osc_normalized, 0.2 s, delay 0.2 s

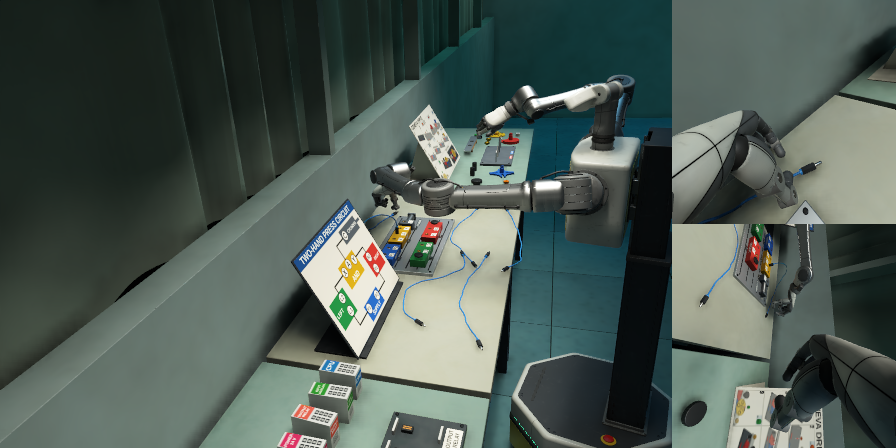R 562 -433 245, 58 -34 -74, 51 86 1, 12, tips 16 31 122, 18 71 123, 7 47 80, -11 44 71. L 815 -33 44, -4 -31 -95, -98 18 -2, 12, tips 16 -31 122, 18 -70 123, 7 -47 80, -11 -44 71. Base. Camera -151 1845 899, 50 -77 -40, -85 -51 -8

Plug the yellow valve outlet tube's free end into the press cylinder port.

[0.000, 0.000, 0.000, 0.000, 0.000, 0.000, 0.77, 0.000, 0.000, 0.000, 0.000, 0.000, 0.000, 0.000, 0.000, 0.000, 0.000, 0.000, 0.000, -0.013, -0.066, -0.059, 0.000, 0.000, 0.000, 0.76, 0.000, 0.000, 0.000, 0.000, 0.000, 0.000, 0.000, 0.000, 0.000, 0.000, 0.000, 0.000, 0.000, 0.000, 0.000]
